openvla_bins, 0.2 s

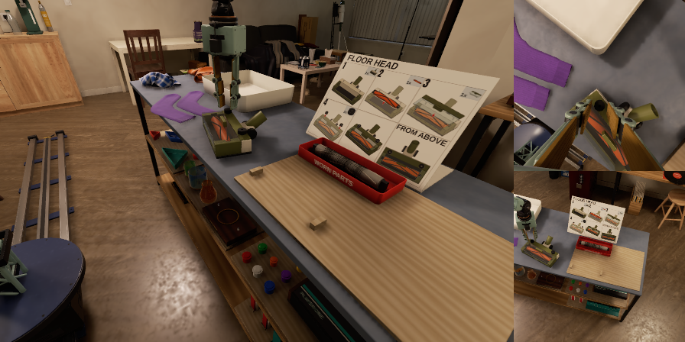R -108 -256 898, -2 83 56, 90 26 -36, 40. Base. Camera 391, 1 -83 -56

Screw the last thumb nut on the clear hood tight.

126 114 117 132 133 121 101 128 128 128
